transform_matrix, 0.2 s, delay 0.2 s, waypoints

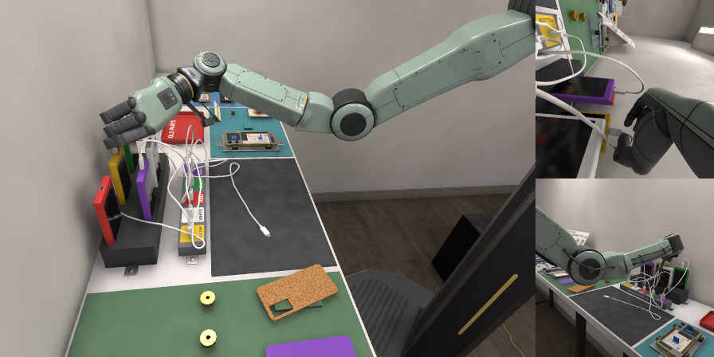R 653 591 190, 53 71 -46, -68 68 27, 7, tips 22 37 128, 24 75 131, 8 52 89, -14 48 80. Base. Camera 108 832 532, 44 -66 -61, -79 -61 9
matrix: -0.504 -0.680 0.532 0.653 -0.171 0.682 0.711 0.591 -0.847 0.267 -0.460 0.190; gripper: 0.007; thumb: 0.022 0.037 0.128; index: 0.024 0.075 0.131; middle: 0.008 0.052 0.089; ring: -0.014 0.048 0.080
base: 0.000 0.000 0.000

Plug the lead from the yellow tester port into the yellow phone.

matrix: -0.503 -0.683 0.530 0.655 -0.169 0.678 0.715 0.592 -0.848 0.270 -0.456 0.191; gripper: 0.005; thumb: 0.022 0.036 0.128; index: 0.024 0.067 0.131; ring: -0.014 0.049 0.080
base: 0.000 0.000 -0.001
